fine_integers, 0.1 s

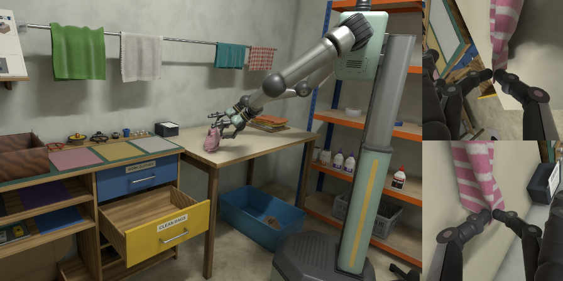R 758 -139 853, 62 31 -72, 66 30 69, 0, tips 0 -11 144, 23 88 141, 0 7 146, -23 84 142. L 631 91 864, 67 22 -71, -64 -31 -70, 0, tips 0 11 144, 23 -78 145, 0 -7 145, -23 -78 145. Base. Camera 84 1497 1286, 39 -88 -29, -91 -42 6
75781,-13932,85283,14013,21945,8987,0,0,-1111,14445,2303,8789,14071,0,655,14562,-2303,8416,14164,63116,9120,86434,-20513,13484,-6338,30,0,1101,14372,2303,-7780,14478,0,-699,14487,-2303,-7760,14528,0,0,0

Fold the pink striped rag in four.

74895,-14456,84548,14048,22031,8829,0,0,-712,14263,2303,9172,13788,0,154,14360,-2303,8358,14239,62009,8596,85442,-20516,13475,-6341,0,0,372,14053,2303,-7840,14469,0,492,13951,-2303,-7711,14503,0,0,-1
